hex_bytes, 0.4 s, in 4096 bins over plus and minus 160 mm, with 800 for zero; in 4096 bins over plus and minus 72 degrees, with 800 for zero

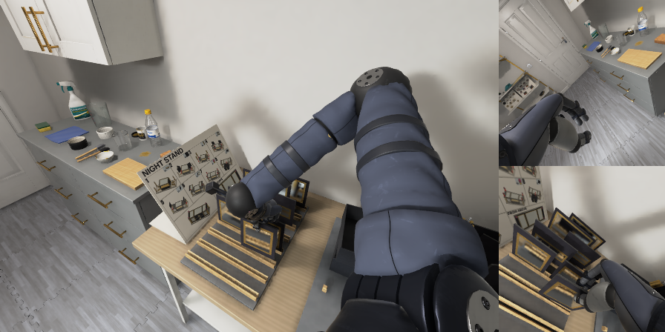R 30 518 437, 0 100 0, 52 0 85, 0, tips 15 39 125, 24 54 126, 6 55 125, -10 43 56, -22 42 51. L -537 310 304, -5 100 2, 75 5 -66, 17, tips 15 -31 125, 24 -63 126, 6 -63 126, -10 -40 66, -22 -39 59. Base. Head -43 35. Camera 688, 0 57 82, 100 0 0

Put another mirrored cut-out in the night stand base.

7FE7FD305800800800FFF800800800800800800800800800800800800800800800800800800800800800D31800800800800800800800800800800800800800800800800800800800800
